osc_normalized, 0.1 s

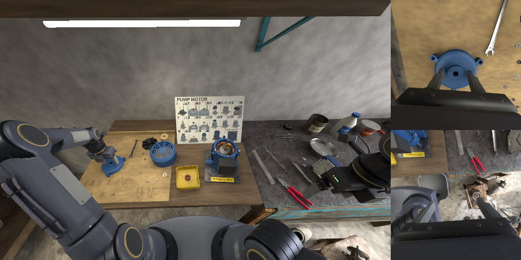R 173 -379 1172, 0 0 -100, 0 -100 0, 104. L 449 452 909, 0 0 -100, 1 -100 0, 56. Base. Camera 51 -2 1575, 69 -2 -73, -3 -100 0

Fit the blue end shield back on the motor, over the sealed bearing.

[0.000, 0.000, 0.000, 0.000, 0.000, 0.000, -0.89, -0.002, 0.001, 0.000, 0.005, -0.005, 0.000, 0.02, 0.000, 0.000, 0.000]
